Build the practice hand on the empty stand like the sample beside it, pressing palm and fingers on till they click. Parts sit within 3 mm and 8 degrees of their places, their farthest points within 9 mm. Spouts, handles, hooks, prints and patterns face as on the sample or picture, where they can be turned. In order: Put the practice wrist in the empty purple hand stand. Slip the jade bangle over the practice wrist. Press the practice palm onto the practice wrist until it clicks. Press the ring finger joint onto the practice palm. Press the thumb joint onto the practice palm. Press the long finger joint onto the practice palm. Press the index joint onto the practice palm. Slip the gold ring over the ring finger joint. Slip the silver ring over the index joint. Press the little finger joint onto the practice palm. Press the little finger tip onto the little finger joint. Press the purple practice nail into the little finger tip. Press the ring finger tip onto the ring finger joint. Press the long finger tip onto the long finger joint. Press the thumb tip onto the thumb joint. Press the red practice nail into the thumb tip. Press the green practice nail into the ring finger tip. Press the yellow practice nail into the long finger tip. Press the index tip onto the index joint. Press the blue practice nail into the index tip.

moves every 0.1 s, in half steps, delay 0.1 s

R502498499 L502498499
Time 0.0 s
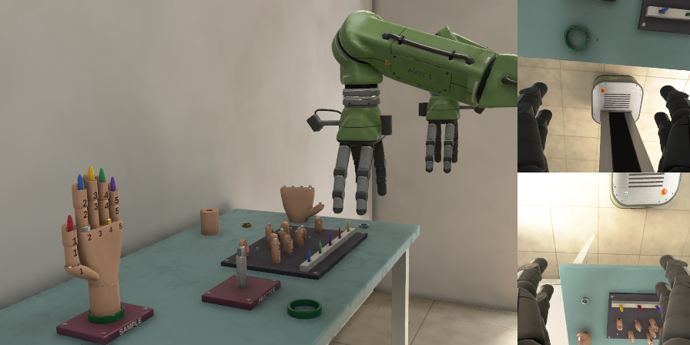C509 R602548561500600500460500408126t518426647i518574647m482574647r482426647e657511513 L542548475500600500540500592126t518574647i518426647m482426647r482574647e604501432

R502498499 B503500500
B509500501
B519500501
B529500502
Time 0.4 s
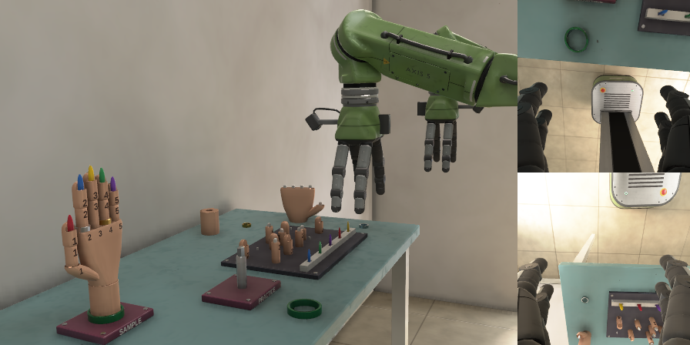C509 R601547561500600500460500408126t518426647i518574647m482574647r482426647e655511514 L541547475500600500540500592126t518574647i518426647m482426647r482574647e603501432

B538500502
L491506503 B545500503
B551500503
B556500503
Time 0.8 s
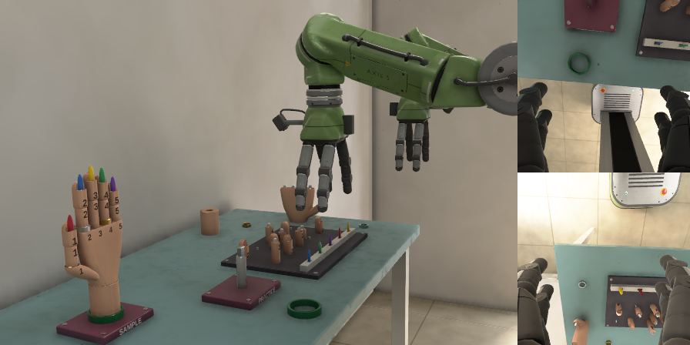C509 R584548568500600500460500408126t518426647i518574647m482574647r482426647e642511520 L525548481500600500540500592126t518574647i518426647m482426647r482574647e589501438

B558500503
B558500503
B557500504
B554500503
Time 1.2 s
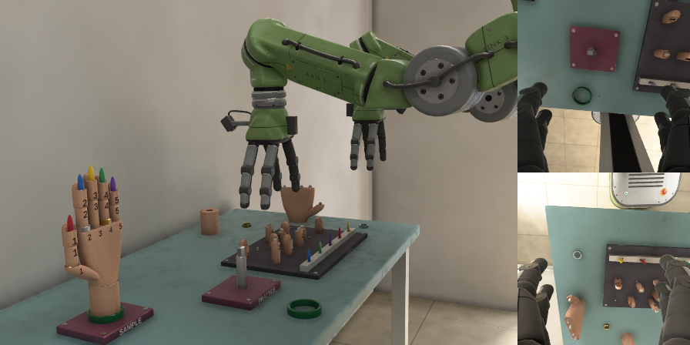C509 R561548577500600500461500408126t518426647i518574647m482574647r482426647e619511529 L502548490500600500539500592126t518574647i518426647m482426647r482574647e568501447

B550500503
B543500502
B536500502
B528500502
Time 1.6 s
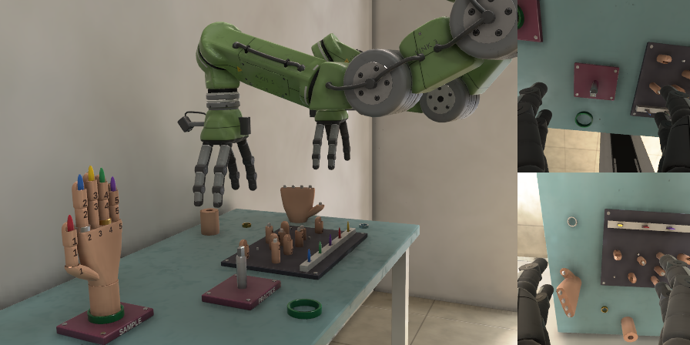C509 R541548585500600500462500408126t518426647i518574647m482574647r482426647e599511537 L483548497500600500538500593126t518574647i518426647m482426647r482574647e549501455

B519500501
hold
hold
hold
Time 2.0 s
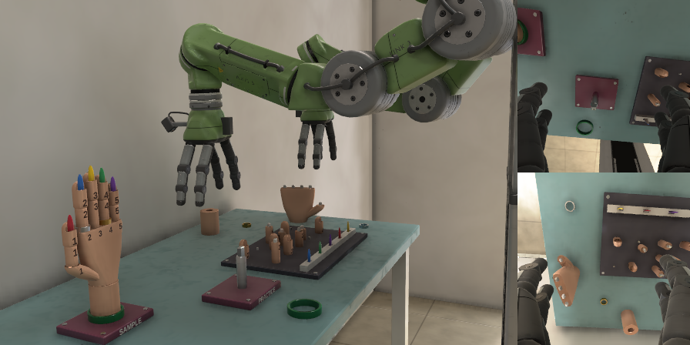C509 R535548587500600500462500407126t518426647i518574647m482574647r482426647e591511540 L477548499500600500538500593126t518574647i518426647m482426647r482574647e541501458

hold
hold
hold
hold
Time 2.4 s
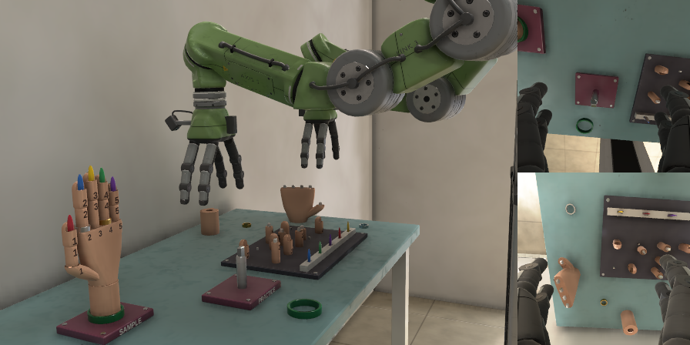C509 R536547587500600500462500407126t518426647i518574647m482574647r482426647e591511541 L478548499500600500538500593126t518574647i518426647m482426647r482574647e541501458

hold
hold
hold
hold
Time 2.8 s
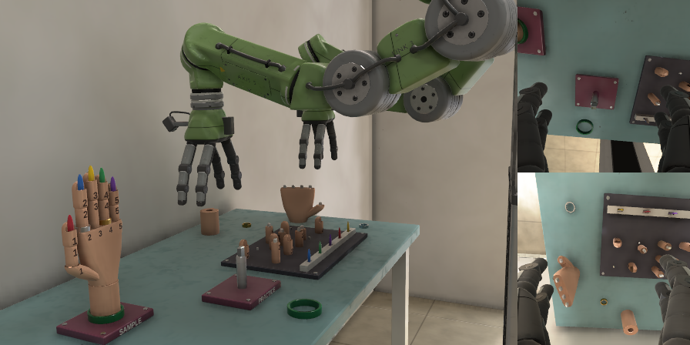C509 R535548587500600500462500407126t518426647i518574647m482574647r482426647e591511541 L477548499500600500538500593126t518574647i518426647m482426647r482574647e541501458

R494502500t500504500i500496500m500496500r500504500 L496498487
R482506502t500510500i500490500m500490500r500510500 L488498470
R465512503t500512500i500488500m500488500r500512500e480498515 L479494444e501500496
R450516502t500510500i500489500m500489500r500511500e471494520 L472492421e503492482
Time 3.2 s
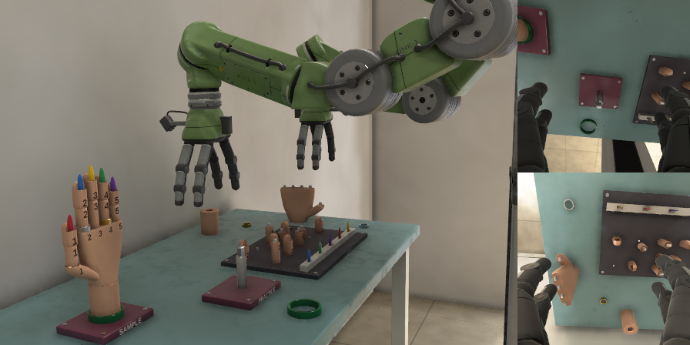C509 R533549587500600500462500407118t518433647i518567647m482567647r482433647e590511542 L476547495500600500538500593126t518574647i518426647m482426647r482574647e541501457

R434522503t500507500i500489500m500489500r500511500e458504526 L466490402e500494481
R423526504t500506500i500489500m500489500r500511500e447512532 L463488394e494494483
R418528506t500505500i500489500m500489500r500511500e467510521 L463488392e487496485
R416526509t500506500i500489500m500489500r500511500 L461486393
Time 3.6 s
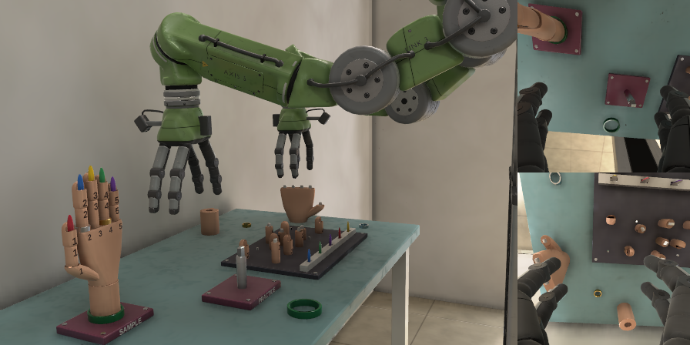C509 R518554588501600500462500407094t518443647i518553647m482553647r482447647e581512547 L468545475500600501538499593126t518574647i518426647m482426647r482574647e541500453

R416528507t500507500i500489500m500489500r500511500 L460488391
R414528507t500508500i500489500m500489500r500511500 L461488393
R416530507t500509500i500489500m500489500r500511500 L462488399
R416528507t500509500i500495500m500495500r500505500 L467488408
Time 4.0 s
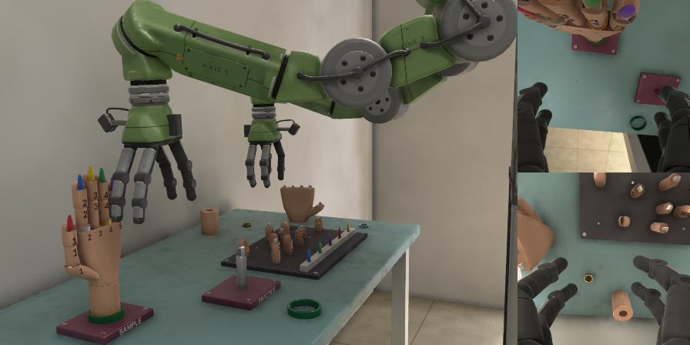C509 R500560590501600499462500407073t518451647i518541647m482541647r482459647e568512553 L460543453500600501538499593126t518574647i518426647m482426647r482574647e536497450

R418528506t500509500i500495500m500495500r500505500 L478490432
R416528509t500508500 L486494458
R418530508t500504499i500491498m500491498r500509498 L494496483
R420528507t500519495i500470491m500470491r500530491 L501498496
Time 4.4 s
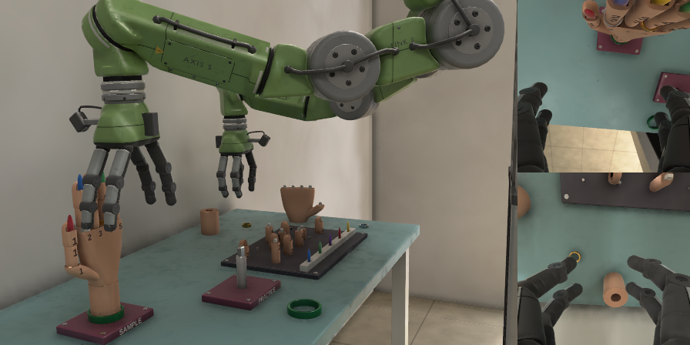C509 R482567592501600500462500407057t518462647i518535647m482535647r482465647e554510559 L455542440500600500538499593126t518574647i518426647m482426647r482574647e530495447

R430524506t500503500i500500499m500500499r500500499
R441518507i500507502m500507502r500493502
R460512505i500516504m500516504r500484504
R475506502
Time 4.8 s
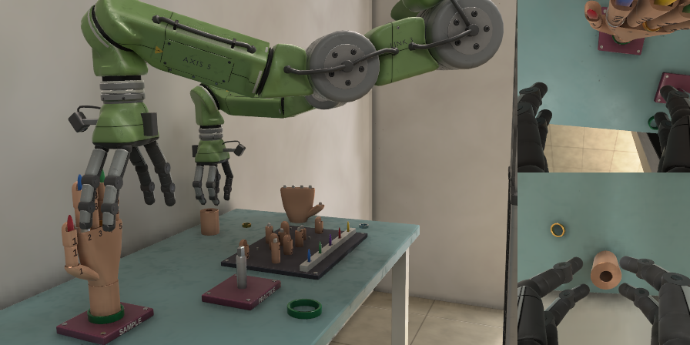C509 R468572593501600500462500407046t518467647i518529646m482529646r482471646e540504563 L455542440500600500538500593126t518574647i518426647m482426647r482574647e530495446

Re490504501 Le496498501
hold
hold
R503498501
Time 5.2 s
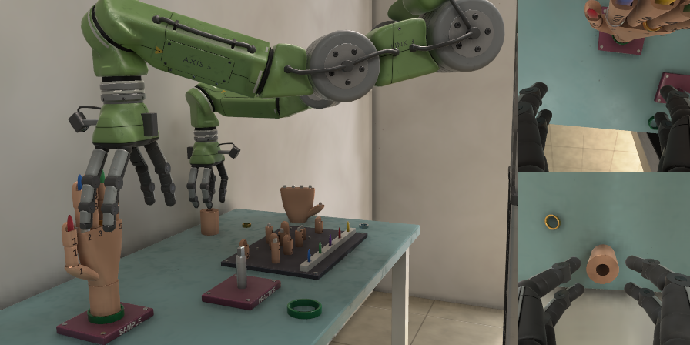C509 R466572593500600500462500407052t518466647i518534647m482534647r482466647e537503563 L455542440500600500538500593126t518574647i518426647m482426647r482574647e530495446

hold
hold
hold
R503498501
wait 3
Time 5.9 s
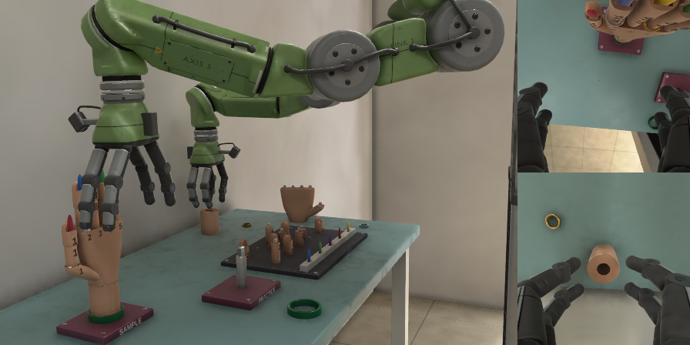C509 R466572594500600500462500407052t518466647i518534647m482534647r482466647e537503564 L455542440500600500538500593126t518574647i518426647m482426647r482574647e530495446

R503512501
R501526502
R502540499
R500544500
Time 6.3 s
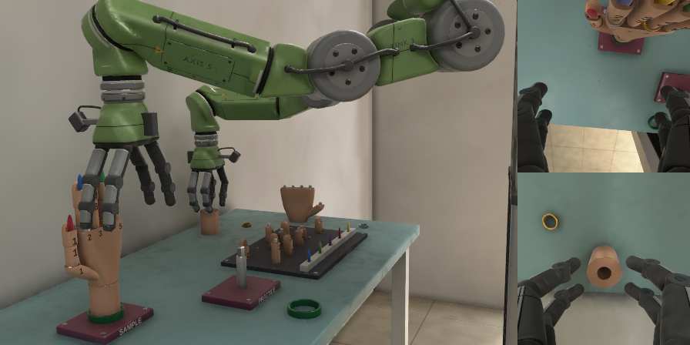C509 R466576594500600500462500407052t518466647i518534647m482534647r482466647e537503564 L455542440500600500538500593126t518574647i518426647m482426647r482574647e530495446

R502538499
R503522501
R504510499
hold
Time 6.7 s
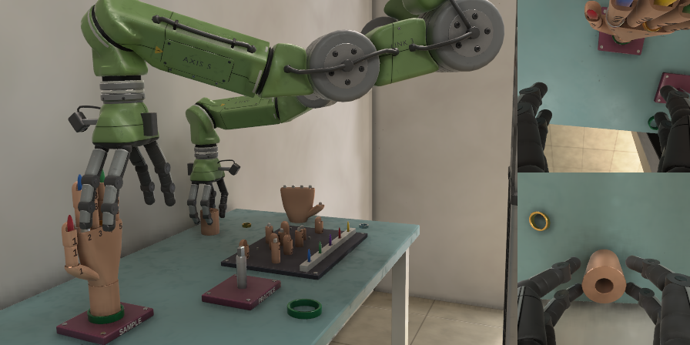C509 R466583594500600500462500407052t518466647i518534647m482534647r482466647e535503565 L455542440500600500538500593126t518574647i518426647m482426647r482574647e530495446

R502498499
Rt500503500i500497500m500497500r500503500
Rt500505500i500495500m500495500r500505500
Rt500505500
Rt500506500i500495500m500495500r500505500
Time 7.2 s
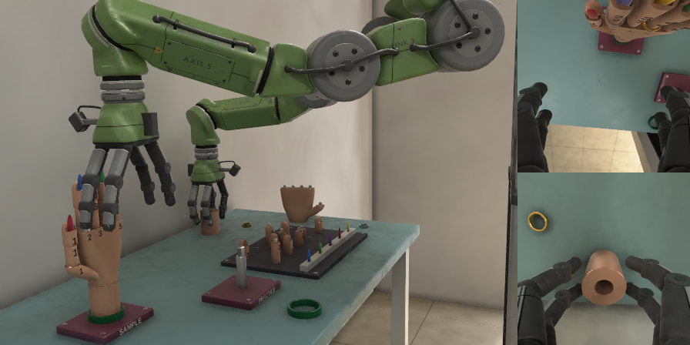C509 R466584594500600500462500407048t518468647i518532647m482532647r482468647e535503564 L455542440500600500538500593126t518574647i518426647m482426647r482574647e530495446

Rt500506500i500495500m500495500r500505500
Rt500506500i500495500m500495500r500505500
Rt500506500i500495500m500495500r500505500
Rt500506500i500495500m500495500r500505500
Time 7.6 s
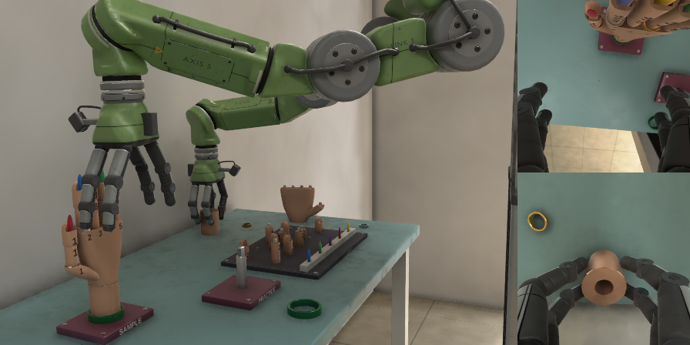C509 R466584594500600500462500407035t518475647i518526647m482526647r482474647e535503564 L455542440500600500538500593126t518574647i518426647m482426647r482574647e530495446

Rt500503500i500495500m500495500r500505500
Rt500502499i500498499m500498499r500501499
Rt500510496i500486495m500486495r500513495
Rt500519493i500474490m500475490r500525490
R502496499t500525489i500467485m500467485r500533485
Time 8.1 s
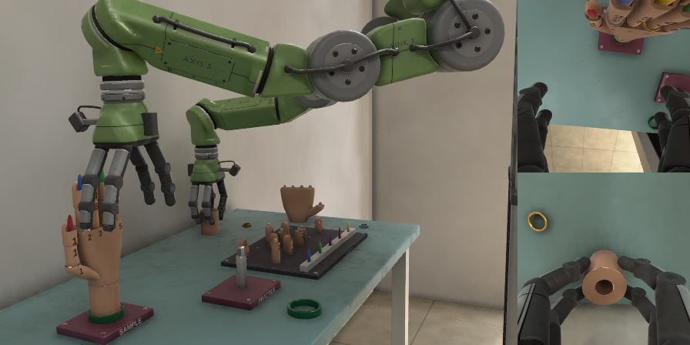C509 R466584594500600500462500407029t518478647i518523647m482523647r482477646e535503564 L455542440500600500538500593126t518574647i518426647m482426647r482574647e530495446

R502486499t500523490r500531486
R505476496
R511470475
R516466446
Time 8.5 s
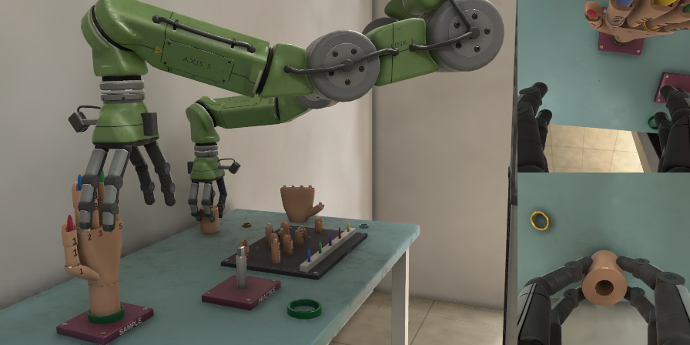C509 R466581594500600500462500407025t519481646i518522646m482521646r482479646e536504564 L455542440500600500538500593126t518574647i518426647m482426647r482574647e530495446

R522468419500502500500
R525470403
R527474396500504500500
R527474396
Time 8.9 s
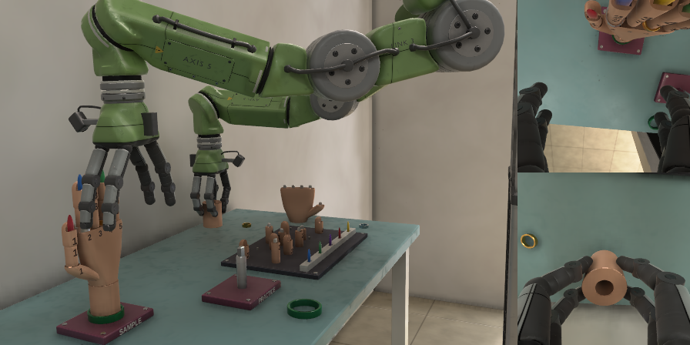C509 R469575579499600500461500408025t519481646i518522646m482521646r482479646e544510555 L455542440500600500538500593126t518574647i518426647m482426647r482574647e530495446

R528474394499502498500
R528474394499502498500
R526472394
R527472396499502498500
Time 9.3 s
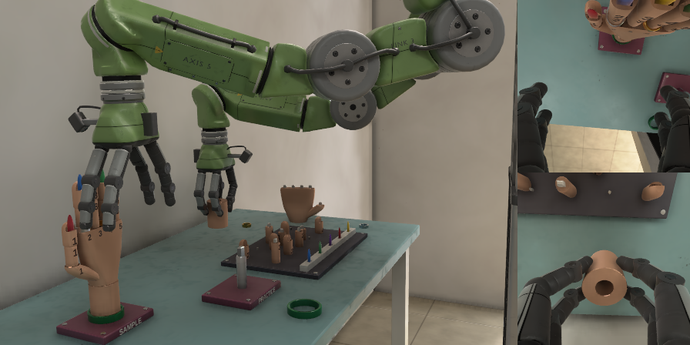C509 R475570557499600501460500409025t519481646i518522646m482521646r482479646e551514546 L455542440500600500538500593126t518574647i518426647m482426647r482574647e530495446

R528470394497504499500
R528470394
R526470394
R527470396500502500500
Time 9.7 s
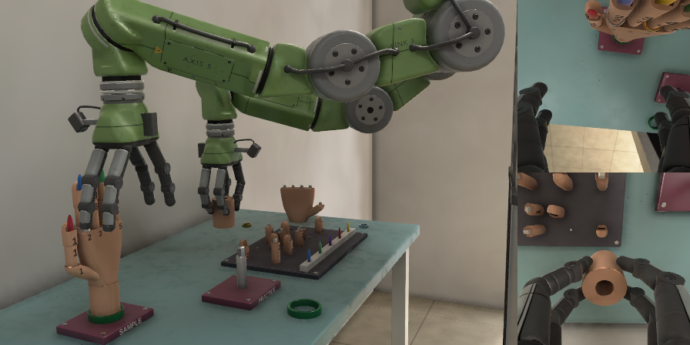C509 R480564535500600500458500409025t519481646i518522646m482521646r482479646e556515538 L455542440500600500538500593126t518574647i518426647m482426647r482574647e530495446

R527474396
R526476394500502500500
R526482394497502499500
R527488396497504499500
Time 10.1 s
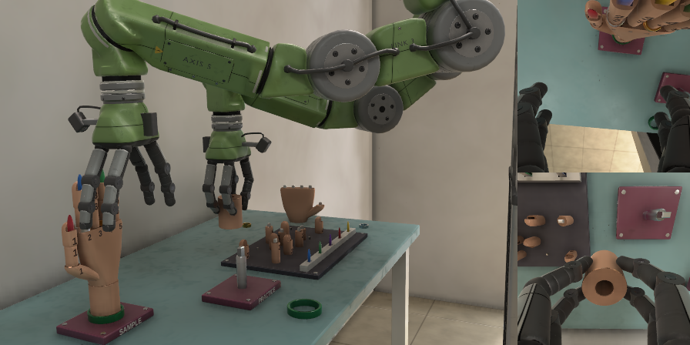C509 R485558513499600501456501410025t519481646i518522646m482521646r482479646e558514531 L455542440500600500538500593126t518574647i518426647m482426647r482574647e530495447

R524496408
R521502422
R516504446
R511504469
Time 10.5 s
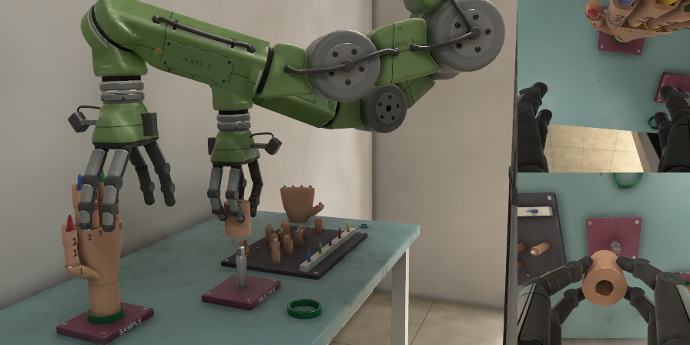C509 R490557493500600501455501411025t519481646i518522646m482521646r482479646e557514524 L455542440500600500538500593126t518574647i518426647m482426647r482574647e530495447

R506500487
R503500497
Rt498522490i501468485m501469486r501530486
Ri501468485m501469486r501530486
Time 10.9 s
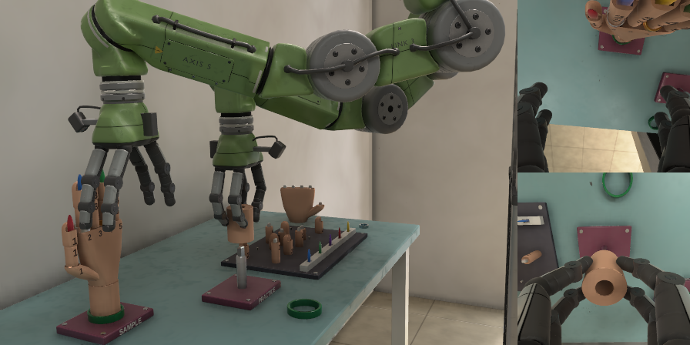C509 R491558488500600500455501411025t519481646i518522646m482521646r482479646e557514522 L455542440500600500538500593126t518574647i518426647m482426647r482574647e530495447

Ri501468485m501469485r501530486
R501506502498500501500i501468485m501469485r501530486
R499516503i501468485m501469485r501530486
R501520504i501468485m501469485r501530486
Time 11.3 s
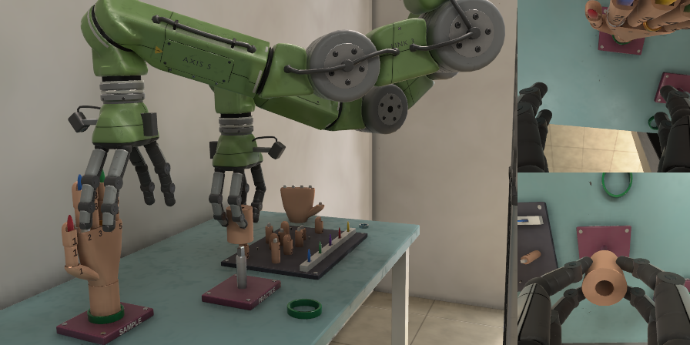C509 R491559488500600500455500411025t519481646i518522646m482522646r482479646e557514522 L455542440500600500538500593126t518574647i518426647m482426647r482574647e530495447

R503524501i501468485m501469485r501530486
R503532501i501468485m501469485r501530486
R503542501i501468485m501469485r501530486
R503548501i501468485m501469485r501530486
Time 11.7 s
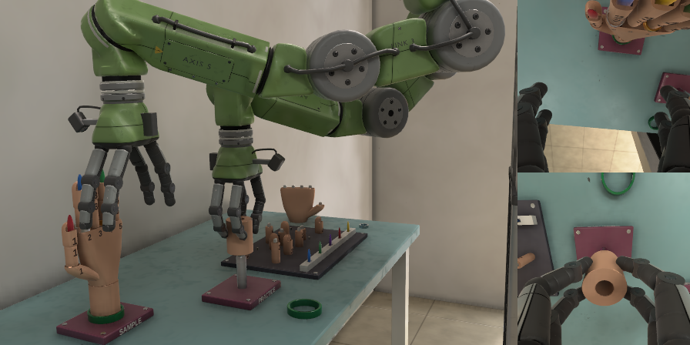C509 R490565488500600500455500411025t519481646i518522646m482522646r482479646e558516523 L455542440500600500538500593126t518574647i518426647m482426647r482574647e530495447

R503550501i501468485m501469485r501530486
R501548502i501468485m501469485r501530486
R501546502i501468485m501469485r501530486
R501534502i501468485m501469485r501530486
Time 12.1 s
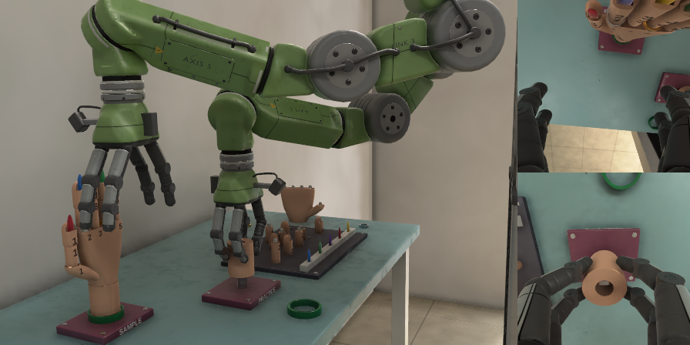C509 R490575488501600500455500411025t519480646i518522646m482521646r482479646e559519523 L455542440500600500538500593126t518574647i518426647m482426647r482574647e530495447

R501520502i501468485m501469485r501530486
R501508502i501468485m501469485r501530486
Ri501468485m501469485r501530486
Ri501468485m501469486r501530486
